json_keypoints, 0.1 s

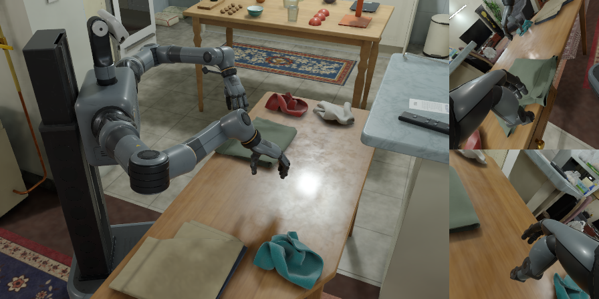R 555 -210 817, -1 0 -100, 100 -7 -1, 70, tips 17 3 124, 27 90 125, 6 90 125, -16 90 121. L 504 222 807, 1 0 -100, -35 94 0, 40, tips 17 -19 124, 26 -75 124, 6 -75 125, -15 -75 121. Base. Camera 285 -1279 1657, 10 82 -57, 99 -13 -1
{"right": {"points": [555.8, -210.3, 937.4, 510.0, -207.0, 817.6, 600.2, -213.0, 817.1], "thumb": [16.7, 3.0, 123.7], "index": [27.5, 89.6, 124.8], "middle": [5.6, 90.2, 124.7], "ring": [-16.4, 89.6, 121.3]}, "left": {"points": [502.9, 222.2, 927.3, 493.3, 249.8, 807.2, 514.1, 193.9, 807.4], "thumb": [16.7, -18.8, 123.6], "index": [26.1, -74.7, 124.2], "middle": [5.6, -75.1, 124.6], "ring": [-15.1, -75.3, 121.0]}, "base": [0.0, 0.0, 0.000]}

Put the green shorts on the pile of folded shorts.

{"right": {"points": [560.5, -209.5, 934.4, 514.1, -206.4, 814.9, 604.1, -212.4, 813.8], "thumb": [16.8, 3.1, 123.7], "index": [27.1, 89.8, 124.8], "middle": [5.6, 90.5, 124.6], "ring": [-16.4, 89.8, 121.3]}, "left": {"points": [507.2, 222.3, 924.3, 497.0, 249.7, 804.2, 517.7, 194.2, 804.4], "thumb": [16.8, -18.7, 123.6], "index": [26.4, -74.7, 124.2], "middle": [5.6, -74.7, 124.5], "ring": [-15.4, -74.9, 120.9]}, "base": [34.4, 0.1, 0.000]}
